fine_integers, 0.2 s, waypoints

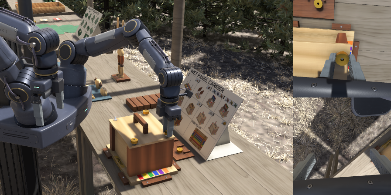R 269 -372 1141, 0 0 -100, 0 100 0, 110. L 571 -55 958, 0 0 -100, 63 -77 0, 25. Base. Camera 800 -1221 1629, -24 88 -41, 96 27 2
26903,-37217,114105,0,-31399,-6,11000,57130,-5483,95785,29556,10548,-7,2536,0,0,0

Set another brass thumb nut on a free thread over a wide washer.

26917,-37225,114093,1,-31395,10,11000,57189,-5282,95710,31271,2793,-34,8,5,10,-3
